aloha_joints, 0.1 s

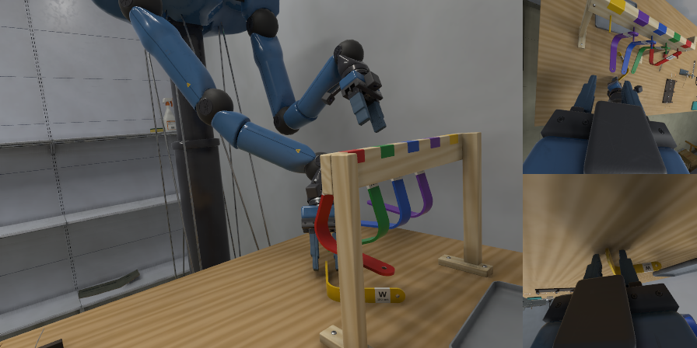R joints -29 27 37 -37 -62 -84, 566 -80 802, 36 -41 -84, 76 65 0, 34. L joints -6 11 113 17 -92 12, 572 98 1086, 47 -35 -81, -8 -93 35, 48. Torso joints 804. Base. Camera 978 -547 1078, -78 61 -12, 62 78 -9
[-0.105, 0.192, 1.974, 0.298, -1.605, 0.217, 0.51, -0.510, 0.472, 0.642, -0.650, -1.084, -1.466, 0.36, 0.804, 0.000, 0.000, 0.000]

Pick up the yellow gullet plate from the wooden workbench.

[-0.105, 0.192, 1.973, 0.298, -1.605, 0.216, 0.51, -0.510, 0.473, 0.640, -0.650, -1.084, -1.466, 0.36, 0.804, 0.000, 0.000, 0.000]
